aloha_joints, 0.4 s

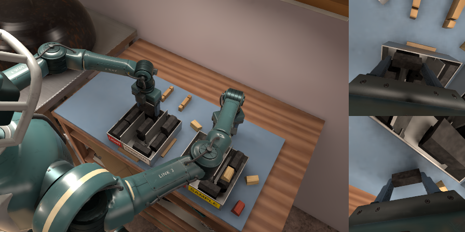R joints 74 27 -83 39 -99 79 -35, 617 -314 45, 0 0 -100, -73 68 0, 70. L joints 83 6 -97 66 -94 80 -119, 519 -8 84, 0 0 -100, 0 -100 0, 80. Torso joints 460. Base. Camera 5 -464 944, 50 32 -80, 55 -83 1
[1.445, 0.102, -1.688, 1.151, -1.633, 1.399, -2.076, 0.72, 1.298, 0.480, -1.440, 0.686, -1.729, 1.384, -0.613, 0.64, 0.460, 0.000, 0.000, 0.000]

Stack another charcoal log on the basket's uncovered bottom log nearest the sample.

[1.510, 0.154, -1.664, 1.189, -1.614, 1.446, -2.091, 0.73, 1.365, 0.548, -1.436, 0.840, -1.722, 1.473, -0.552, 0.58, 0.460, 0.000, 0.000, 0.000]
